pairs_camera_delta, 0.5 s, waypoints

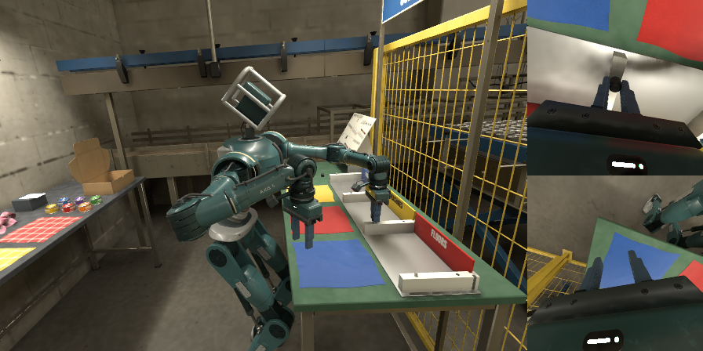R 107 178 749, 6 95 31, -52 -24 82, 46. L 424 158 1025, 7 95 31, 2 -31 95, 19. Base. Camera 559, -7 -95 -30

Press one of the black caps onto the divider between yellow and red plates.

R: position x=+0 y=+0 z=+0 | L: position x=+1 y=+6 z=+2 rotation rx=+0.1 ry=+0.0 rz=+0.0 grip=-19 | base forward=+0 left=+0 turn_left=+0.0
